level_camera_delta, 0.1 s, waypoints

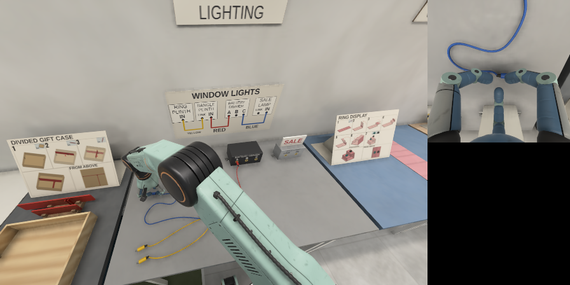R -293 667 356, 0 100 1, -93 0 36, 24, tips 0 -20 132, 17 10 133, -17 10 133. Base. Head -9 43. Camera 705, 0 68 73, 100 0 0

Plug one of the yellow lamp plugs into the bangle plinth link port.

R512463426506480497499t500500500i499499499m501499500 B500500500 E500500
